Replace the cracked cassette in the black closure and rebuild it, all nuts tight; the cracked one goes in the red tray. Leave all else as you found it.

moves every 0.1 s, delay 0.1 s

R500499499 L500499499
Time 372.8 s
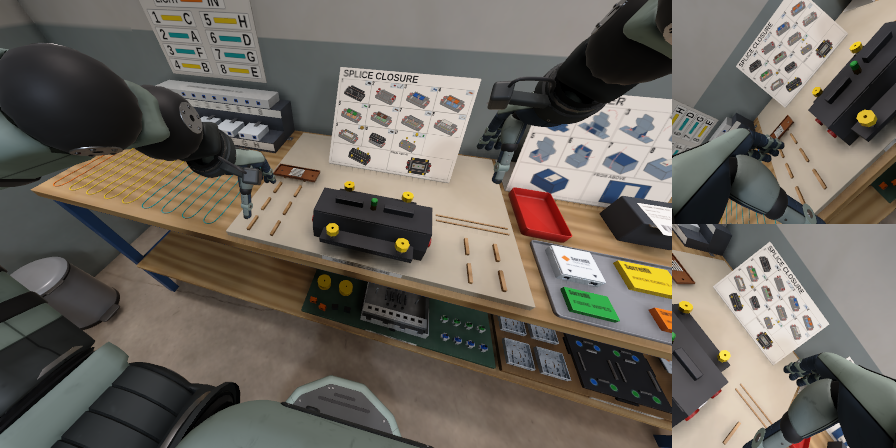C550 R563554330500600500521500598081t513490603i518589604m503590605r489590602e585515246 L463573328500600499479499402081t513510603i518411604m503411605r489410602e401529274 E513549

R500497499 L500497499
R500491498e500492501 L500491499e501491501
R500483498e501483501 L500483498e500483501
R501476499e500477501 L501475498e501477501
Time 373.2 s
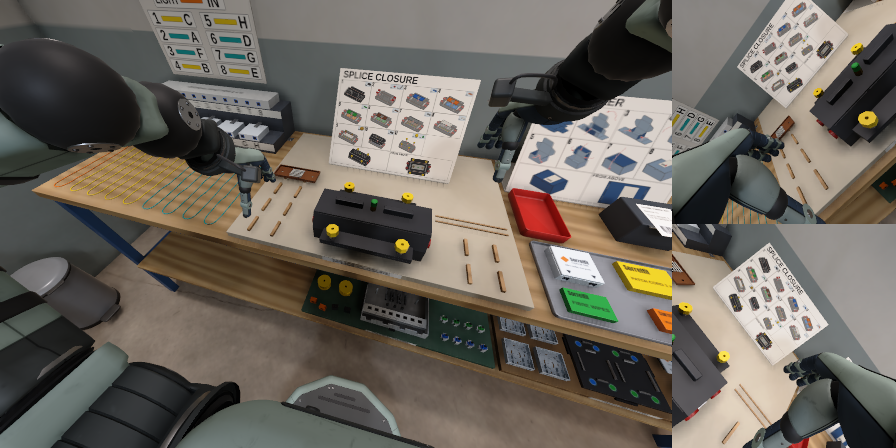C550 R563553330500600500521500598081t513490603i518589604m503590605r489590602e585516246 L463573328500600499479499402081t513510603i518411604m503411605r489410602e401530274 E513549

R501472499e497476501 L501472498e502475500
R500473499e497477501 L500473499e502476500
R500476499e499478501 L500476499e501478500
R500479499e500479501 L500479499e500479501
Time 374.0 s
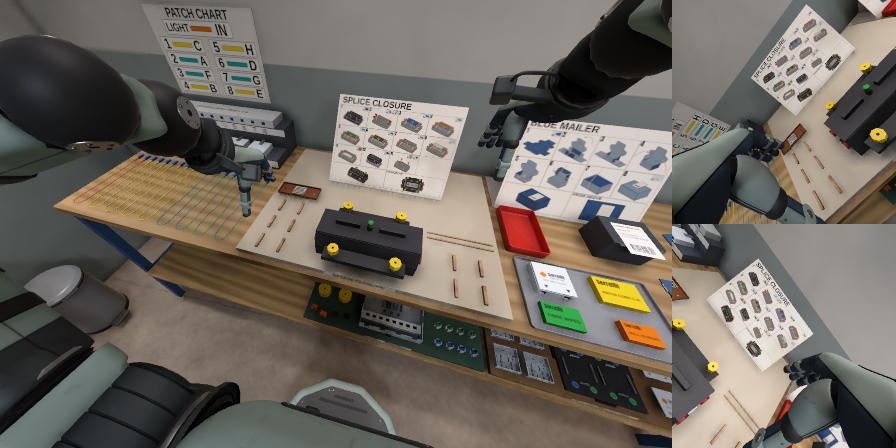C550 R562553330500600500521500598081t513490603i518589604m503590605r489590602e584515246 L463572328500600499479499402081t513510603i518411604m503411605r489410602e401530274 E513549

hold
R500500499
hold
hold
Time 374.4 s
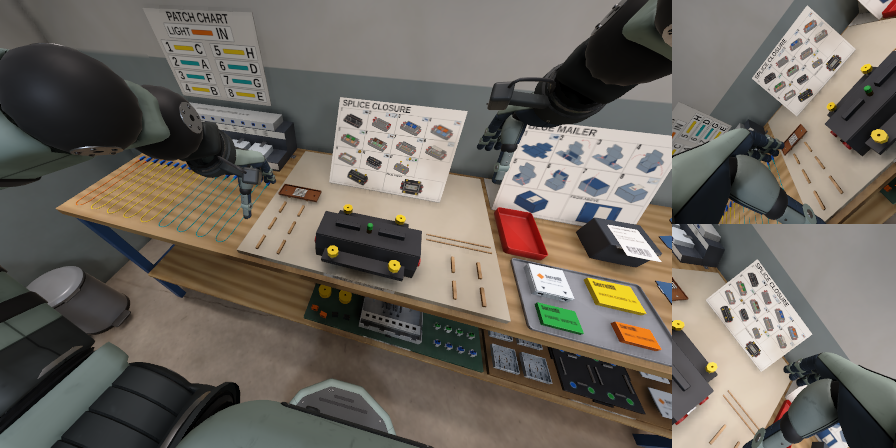C550 R563554330500600500521500598081t513490603i518589604m503590605r489590602e585515246 L463573328500600499479499402081t513510603i518411604m503411605r489410602e401529274 E513549

B501501499
B509507495
B521516488
B530523482
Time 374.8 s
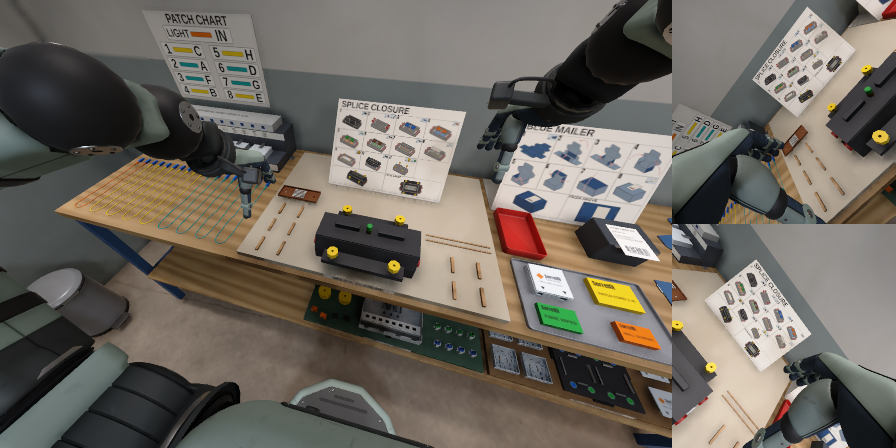C549 R563554330500600501521499598081t513490603i518589604m503590605r489590602e585515247 L463573328500600500479500402081t513510603i518411604m503411605r489410602e401529275 E513549

B530523482
B521516488
hold
hold
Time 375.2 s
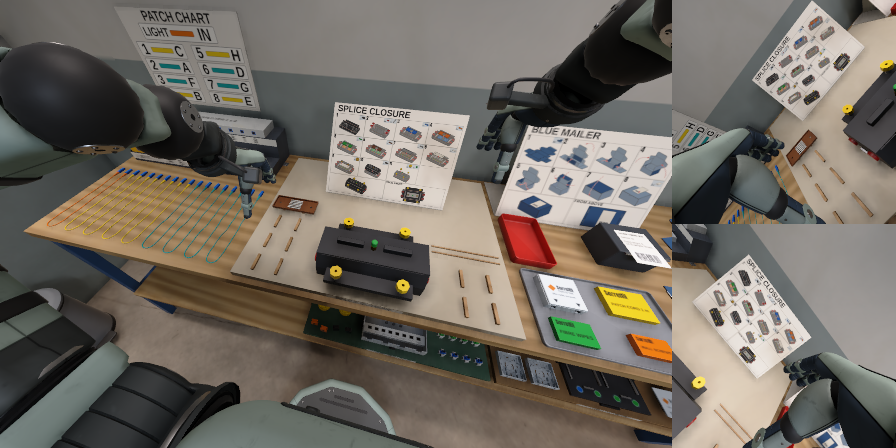C550 R563555329501600499521501598081t513490603i518589604m503590605r489590602e587514242 L463574327501600498479498402081t513510603i518411604m503411605r489410602e403528270 E513549

hold
hold
hold
hold
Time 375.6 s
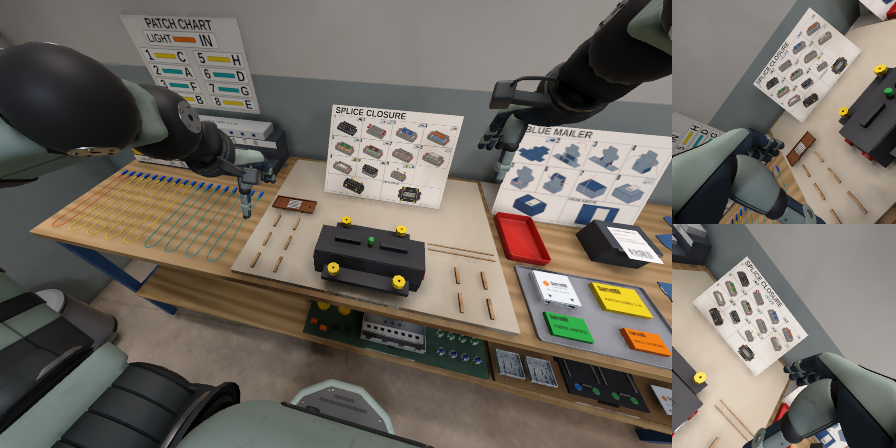C549 R563554330500600501521499598081t513490603i518589604m503590605r489590602e584515247 L463573328500600500479500402081t513510603i518411604m503411605r489410602e400529276 E513549

hold
hold
hold
hold
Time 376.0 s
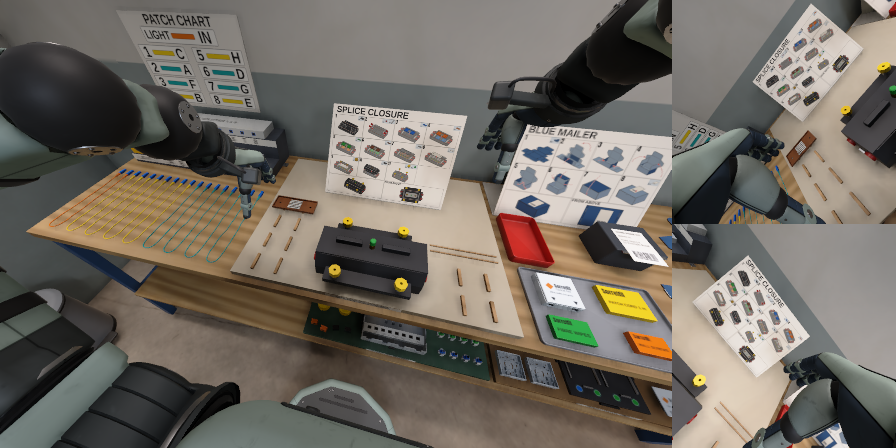C550 R563554330500600500521500598081t513490603i518589604m503590605r489590602e585514246 L463573327500600499479499402081t513510603i518411604m503411605r489410602e401529274 E513549

hold
E491500
E477500
E469500
